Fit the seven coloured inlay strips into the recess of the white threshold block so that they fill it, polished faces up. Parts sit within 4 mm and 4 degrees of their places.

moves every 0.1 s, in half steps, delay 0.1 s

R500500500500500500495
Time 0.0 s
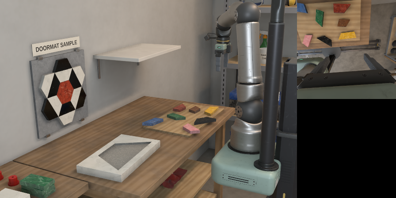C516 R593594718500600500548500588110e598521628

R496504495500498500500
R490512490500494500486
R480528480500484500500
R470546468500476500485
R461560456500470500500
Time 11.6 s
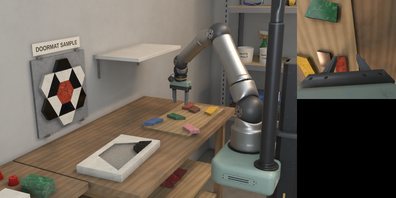C516 R542646741500600500418500558062e579544671

R512486506
R528486514
R543492523
R548500526
R544508521500502500500
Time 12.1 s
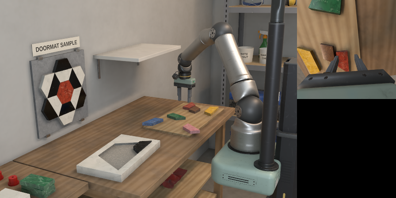C516 R549644745500600500418500558050e581543671

R528512514
R513512507
R504508502
hold
hold
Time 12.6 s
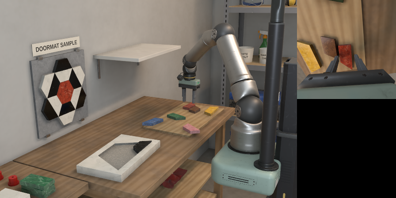C516 R554646747500600500419500558050e584544673

hold
R501490494500500500503
R505482484
R510482457
R513488435
R514498429
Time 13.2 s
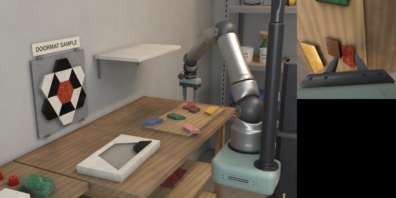C516 R555643743500600500419500558053e585541669

R512510437499502498500
R508518458
R504516479500502500500
R502510493
hold
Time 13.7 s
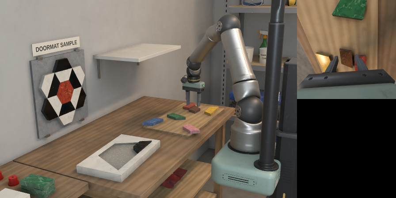C516 R558646729500600500420500559053e587534661

hold
hold
R499506498
R499512498
R500520500
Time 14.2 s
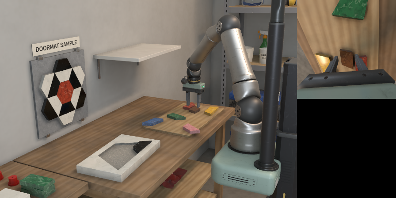C516 R558647729500600500420500560053e587535661

R500524500
R500520500
R500512500
hold
hold
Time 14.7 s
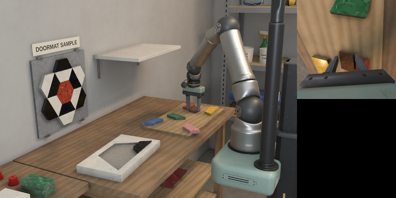C516 R558651729500600500420500559053e586536663

R500500500500498500460
R498500501500498500460
R498500501500500500460
R500500500500500500490
R500500500500500500490
R500500500500500500490
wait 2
R496488495
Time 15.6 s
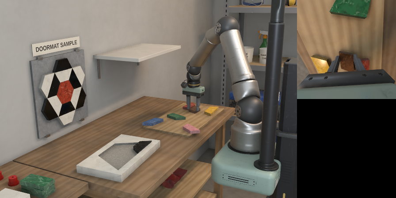C516 R558652729500600500419500559043e586536664

R492474486
R476462465500502500500
R458458442500506500500
R441460419500516500500
R433468406500530500500
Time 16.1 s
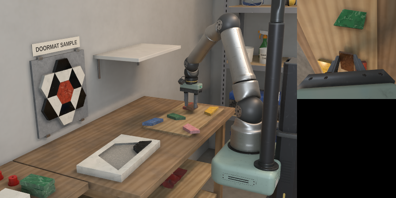C516 R553644721500600500420500561043e586532656

R428476399499546498500
R426480398499558498500
R426484398500564500500
R428486396498566501500
R426488398498568501500
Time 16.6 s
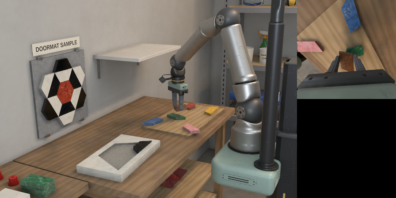C516 R533638694500600500455500589043e581526639

R426490398500568500500
R426492398500568500500
R426496398498568501500
R425496399498568501500
R426496398500568500500
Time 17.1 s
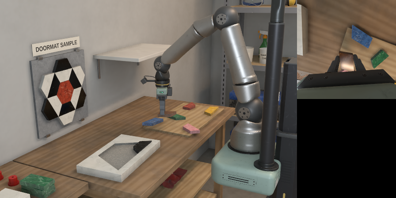C516 R513635666500600500517500599043e577524629

R425498396500568500500
R425502396498568501500
R426502398498568501500
R428502399498568501500
R425504399500568500500
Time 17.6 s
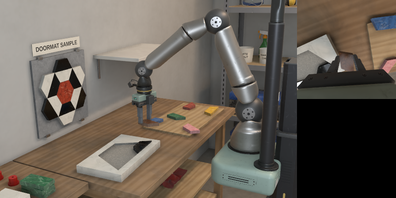C516 R492635637500600500572500569043e566527622

R425506399500568500500
R425510396498568501500
R426510398500568503500
R430514402500566500500
R436518410500566500500
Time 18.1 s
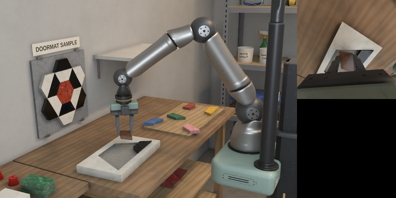C516 R472637609500600500599500512043e551534611

R447520427498562501500
R459520443500552503500
R476520465500536500500
R487516483500522500500
R495508494
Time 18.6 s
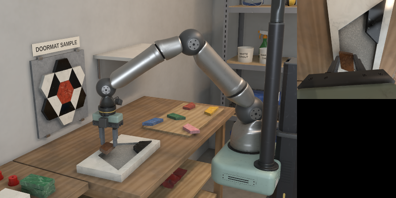C516 R459643591501600500592500462043e539544600

R499502498
R501500502500500500500
hold
R500500500
R500504500
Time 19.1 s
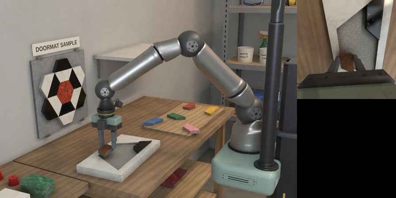C516 R458644590500600500590500457043e538545599

R501506502
R501508502
R500510500
R500510500
R500510500
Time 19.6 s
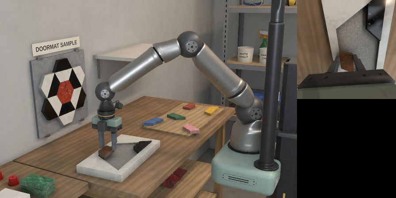C516 R458646590500600500591500458043e538545599

R500510500
R497510500
R497508500
R497506500
hold
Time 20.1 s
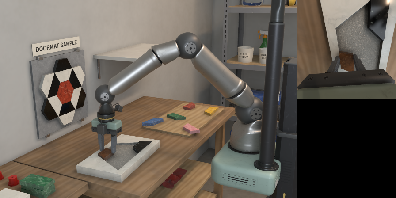C516 R458649590500600500591500458043e536546599

R500502500500500500519
hold
hold
hold
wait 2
R505488506
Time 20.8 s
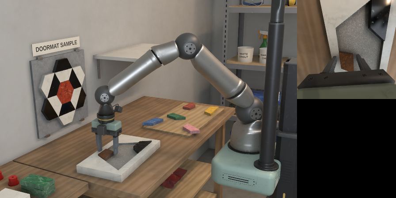C516 R458650590500600500591500458062e536547599

R511476517
R524468542
R540466565
R554468587500502500500
R562474601
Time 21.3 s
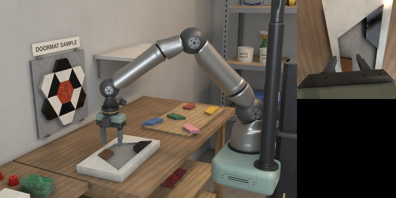C516 R463643599500600500591500458062e542541603

R566480606500504500500
R567484607
R567486607500504500500
R566488608
R566490608502504499500
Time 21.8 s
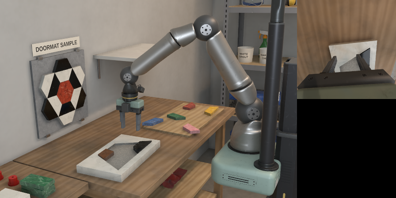C516 R481638628499600500589501455062e556531613

R566492608502504499500
R567494607499504498500
R567496607499504498500
R567498607500504500500
R567496607502504499500
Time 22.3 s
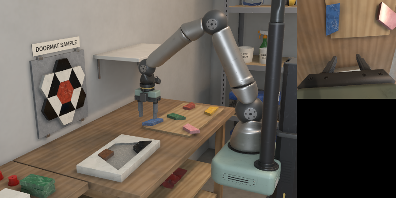C516 R499636657500600499588500452062e566527622

R566498608502504499500
R566500608500504500500
R567502607500504500500
R568502609502504499500
R566504608502504499500
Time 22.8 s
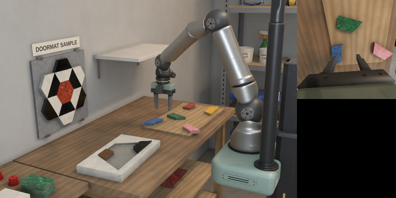C516 R518636687500600499586500448062e569527631

R566504608500504500500
R567506607500504500500
R567508607
R566512608502504499500
R564514607
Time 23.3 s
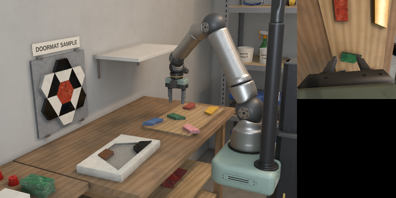C516 R536637717500600500584500446062e568532646

R564516602501504502500e509534571
R559520593501504502500e512536569
R548522576500504500500
R535524559502504499500
R522522536
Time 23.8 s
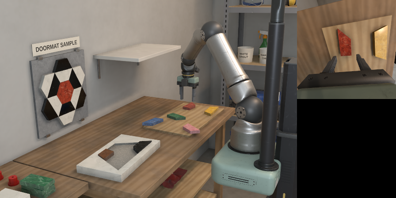C516 R553642743500600499582500443062e569542664

R511520517
hold
R500502503
hold
R500500500
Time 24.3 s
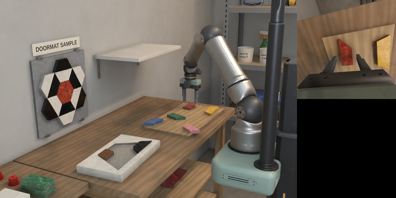C516 R556646748500600500581500442062e570546669

hold
R500506500
R500512500
R499520498
R499524498
R500520500
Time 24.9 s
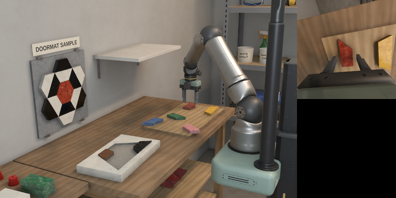C516 R556648748500600500581500442062e569546669

R500512500
R500506500
hold
hold
R500500500500500500460
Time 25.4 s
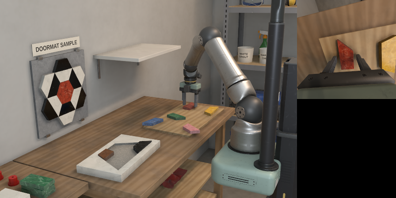C516 R556652748500600500581500442062e569548671

R500500500500500500460
R500500500500500500460
hold
hold
R500500500500500500460
R500500500500500500490
R500500500500500500490
R500500500500500500490
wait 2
R498488494
R493474485
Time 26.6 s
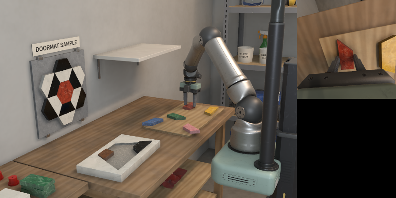C516 R556651748500600500581500442044e569548671

R484462462
R471458436
R459460413
R452468398500498500500
R449476391
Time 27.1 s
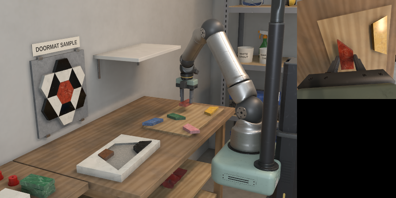C516 R548642732500600501581501442044e569538658

R449480388497496500500
R450484389497496500500
R449486391498496501500
R448488389500496500500
R448490389500496500500
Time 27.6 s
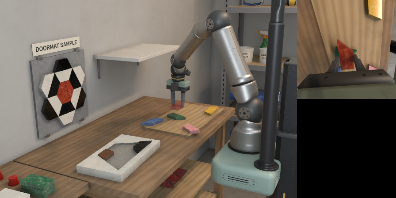C516 R534637701500600500583500445044e572528638

R449492388
R449492388497496500500
R448494389
R449496391500496500500
R449498388500496500500
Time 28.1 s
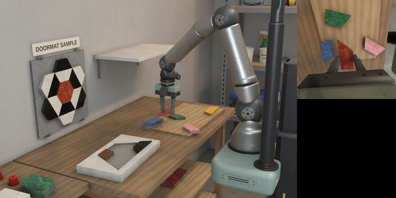C516 R520635671500600500585500447044e576524625

R449500388498496501500
R448500389498496501500
R448500389500496500500
R448502389500496500500
R448502389500496500500
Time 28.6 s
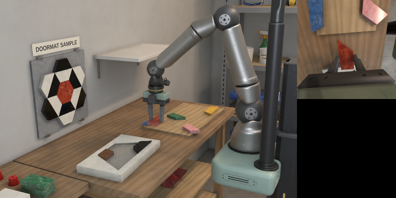C516 R505636640500600501587500451044e575523617

R450504389498496501500
R449506388498496501500
R449508388500496500500
R449512391500496500500
R451514397498496501500
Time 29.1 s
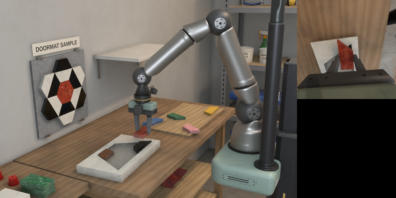C516 R491637609500600501589500454044e567526610

R456516403498496501500
R462518418500496500500
R471520439500496500500
R482520463
R491516482
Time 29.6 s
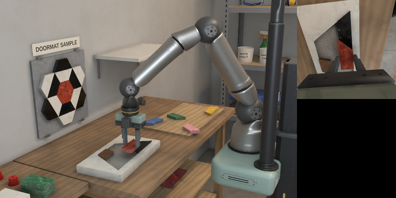C516 R481643587500600500590500457044e555532602

R497508492
hold
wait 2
R500502500
R501506502
R501508502500498500500
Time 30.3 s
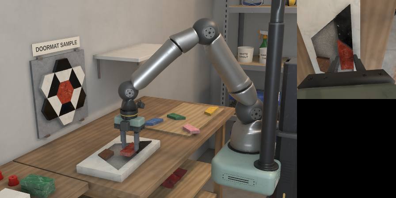C516 R480644586500600500590500457044e553534601

R501510502
R500510500
R500510500
R500508500
R500508500
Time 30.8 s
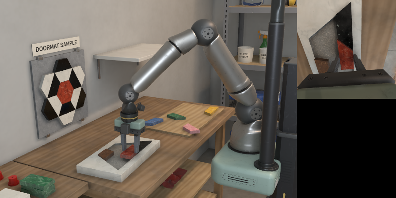C516 R480647586500600500591500458044e551534600

R502508499
R502508499
R502506499
hold
R500500500500500500518
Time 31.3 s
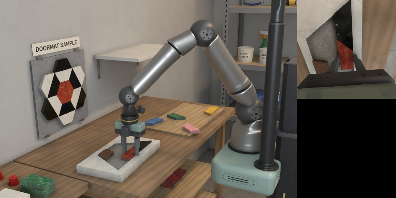C516 R481650586500600500591500458044e551535600

hold
hold
hold
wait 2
R504490505
R507478512
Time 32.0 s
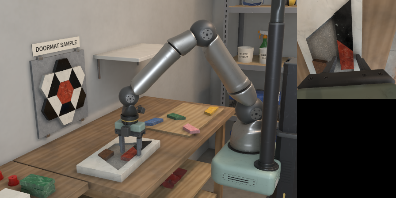C516 R481650586500600500591500458062e551535600

R515466536
R526462560500496500500
R536464583500488500500
R543470598500482500500
R545478604500476500500
